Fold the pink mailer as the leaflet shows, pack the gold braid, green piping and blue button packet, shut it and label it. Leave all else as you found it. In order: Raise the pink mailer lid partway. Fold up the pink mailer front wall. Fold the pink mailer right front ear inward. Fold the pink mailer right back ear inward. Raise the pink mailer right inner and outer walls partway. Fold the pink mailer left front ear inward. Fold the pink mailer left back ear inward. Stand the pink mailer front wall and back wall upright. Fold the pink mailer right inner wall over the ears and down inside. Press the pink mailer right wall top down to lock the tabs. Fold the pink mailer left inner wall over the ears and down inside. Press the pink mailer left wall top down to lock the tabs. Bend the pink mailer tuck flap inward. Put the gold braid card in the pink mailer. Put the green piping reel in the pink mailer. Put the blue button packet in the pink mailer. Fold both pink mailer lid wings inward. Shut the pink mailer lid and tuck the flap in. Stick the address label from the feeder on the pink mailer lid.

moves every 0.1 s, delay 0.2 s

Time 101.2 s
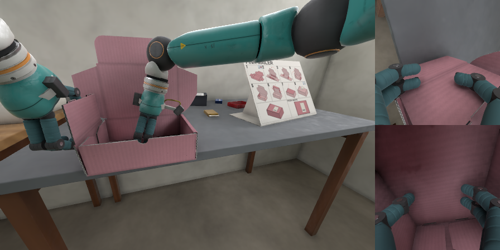C521 R469546334472596492515496401075t500454645i512545646m488546647e556483319 L437530320489581557488442580048t500533629i512468631m488468631e380478248

L493497504497523518500m500501500
Rt500495501 L494496505498524517500
L495495507498524518500
Ri500501502 L497496508498525518500
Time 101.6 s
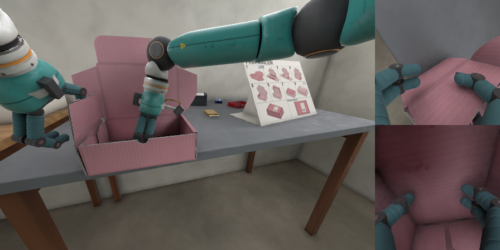C521 R469546334472596492515496401075t500454645i512545646m488546647e556483319 L435528320484582555523449583048t500533629i512468631m488467631e380474249

Rt500495500 L499496509497525518500e502486504
L502495510497524518500e504486507
Rt500496500i500500501m500499500 L505496511498524519500t500503504i500497503m500498503e506489509
Rt500502500i500497500m500496500 L509498511498524518500
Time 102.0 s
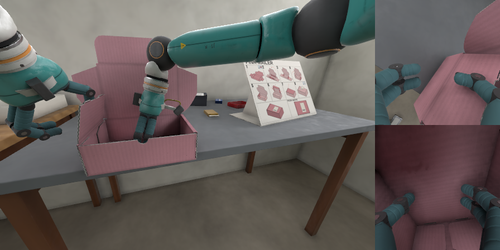C521 R469546334472596492515496401075t500454646i512545647m488546647e557483319 L433526323484580558563463569048t500533629i512468631m488468631e380469250

Rt500507500i500494500m500493500 L511501511498522517500t500505505i500496505m500496505
Rt500508500i500493500m500493500 L512505511498520517500t500507506i500497504m500497504
Rt500507500i500494501m500497500 L513509510499518515500t500507505
Rt500504500i500495501m500501500 L511513509500511509500
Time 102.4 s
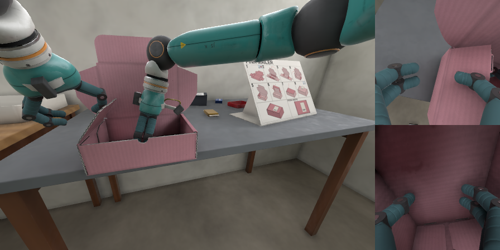C521 R469546335472596492515496401072t500455645i512546646m488541647e557482319 L437524328483578561591489540054t500535634i512464635m488465635e385465256

Rt500503500i500495501m500503500 L509516508501504504500t500503500
Rt500501500i500496501m500503500 L506519507502500501500t500502498
Ri500497501m500503500 L504520507502499500500t500501497
L500520506
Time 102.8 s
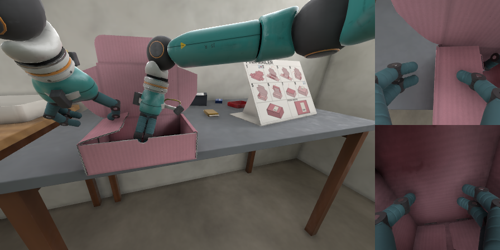C521 R469546335472596492515496401072t500455645i512547646m488541647e556483319 L442529331482575563596500527059t500538637i512463637m488463637e389469260

Rt500500501m500502500 L498519506t500500499
Ri500498501 L495519505e502507501
L493517505t500497499i500503497m500502497
Rm500501500 L493517505t500496502i500502500m500502500
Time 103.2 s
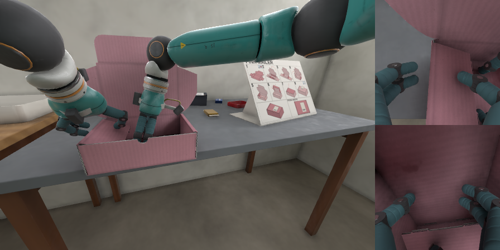C521 R469546335472596492515496401073t500455645i512546646m488543647e556483319 L442536333482574564596500527059t500539634i512463637m488463637e390472261

L492517505t500494501i500503500m500503500
L492515505i500503500m500503500
L493513505t500496499
L496509504t500497499
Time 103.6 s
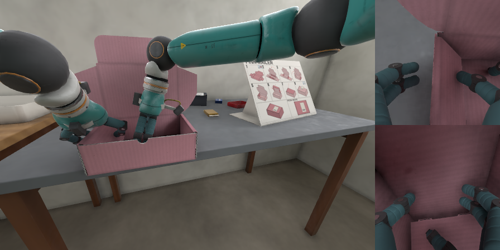C521 R469546335472596492515497401073t500455646i512546646m488544647e556483319 L440542335482574564596500527055t500537635i512465636m488465636e390475261

L499504502t500497499m500501499
Rm500501500 L501502502t500496499i500502499m500502499
Rt500499500 L502501502t500496499m500502499
L503501502t500496498i500503498m500503498
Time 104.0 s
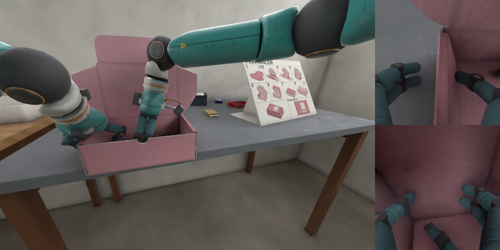C521 R469546335472596492515497401073t500455646i512546646m488544647e557483319 L439546336482574564596500528049t500534634i512468636m488467636e390477261

L503501502t500496498i500503498
L502501501t500496498i500503498m500503498
L502501501t500496498i500503498
Lt500495497m500503498
